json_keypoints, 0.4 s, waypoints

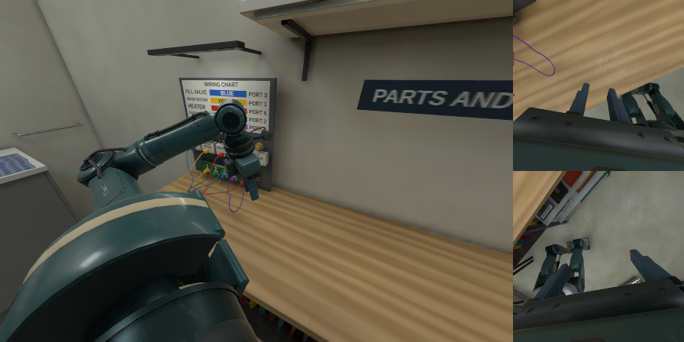R 271 -375 303, 0 0 -100, 0 -100 0, 110. L 276 411 225, 20 -4 -98, -15 -99 1, 34. Base. Head 57 29. Camera 78 77 501, 47 74 -48, 84 -54 0
{"right": {"points": [270.4, -374.8, 423.1, 270.5, -309.9, 303.1, 270.5, -439.9, 303.1]}, "left": {"points": [252.1, 415.5, 342.8, 271.8, 384.5, 225.4, 279.7, 437.5, 225.0]}, "base": [0.0, 0.0, 0.000], "head": [1.001, 0.501]}

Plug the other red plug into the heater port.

{"done": true}
